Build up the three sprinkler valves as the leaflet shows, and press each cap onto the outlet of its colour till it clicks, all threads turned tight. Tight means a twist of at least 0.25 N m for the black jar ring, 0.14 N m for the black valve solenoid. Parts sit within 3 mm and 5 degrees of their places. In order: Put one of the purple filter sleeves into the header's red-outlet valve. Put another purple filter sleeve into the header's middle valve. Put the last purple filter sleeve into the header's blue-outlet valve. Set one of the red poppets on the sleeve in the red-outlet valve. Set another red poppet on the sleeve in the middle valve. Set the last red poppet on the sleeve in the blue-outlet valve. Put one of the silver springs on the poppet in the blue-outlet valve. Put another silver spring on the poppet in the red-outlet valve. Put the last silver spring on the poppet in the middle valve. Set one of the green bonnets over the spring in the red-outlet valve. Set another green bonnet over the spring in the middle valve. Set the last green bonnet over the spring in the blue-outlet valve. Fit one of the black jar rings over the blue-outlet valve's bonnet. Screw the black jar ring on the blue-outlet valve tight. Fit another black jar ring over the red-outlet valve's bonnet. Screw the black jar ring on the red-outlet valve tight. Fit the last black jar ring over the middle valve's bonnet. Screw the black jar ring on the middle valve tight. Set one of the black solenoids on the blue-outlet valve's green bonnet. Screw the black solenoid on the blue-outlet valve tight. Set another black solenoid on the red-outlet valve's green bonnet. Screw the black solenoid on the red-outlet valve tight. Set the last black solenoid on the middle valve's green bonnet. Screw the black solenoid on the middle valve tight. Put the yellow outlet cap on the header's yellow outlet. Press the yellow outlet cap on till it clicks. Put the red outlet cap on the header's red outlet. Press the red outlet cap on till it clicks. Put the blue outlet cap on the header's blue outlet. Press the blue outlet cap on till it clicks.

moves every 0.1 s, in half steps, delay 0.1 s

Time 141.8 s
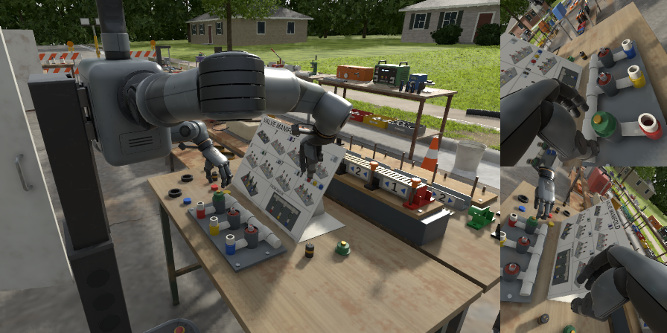C522 R541587453499600500489500599025t517526624i525567624m506567625r487540566e495514363 L466628528501600499413501549050t517487623i527420625m506420625r487460567e358590540

L494478607500480502500
L498476608500478502500
L505476609500478500500
L507476609500476500500
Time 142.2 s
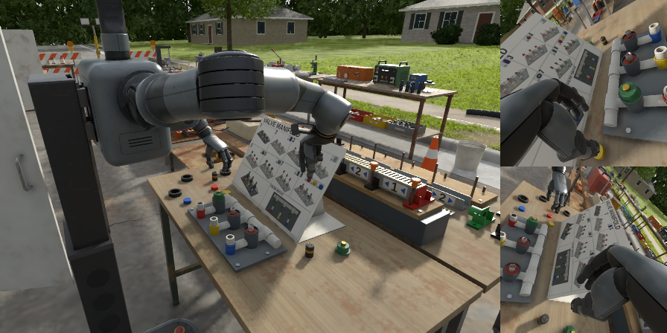C522 R541587454499600500489500599025t517526624i525567624m506567625r487540566e495514363 L465623552500600499406501534050t517487623i527420625m506420625r487460567e358587546

L510476608502474500500e525498522
L514476607502474500500
L518476604500474500500
L522476606500472502500
